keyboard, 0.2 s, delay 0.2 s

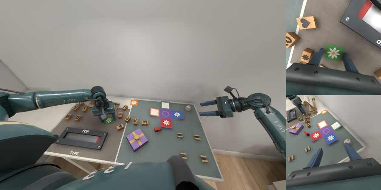R 337 411 358, -70 62 36, 45 0 89, 70. L -215 502 353, 0 100 1, -99 0 -16, 61. Base. Camera 1334, 0 65 76, 100 0 0

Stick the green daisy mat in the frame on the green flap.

L> x3
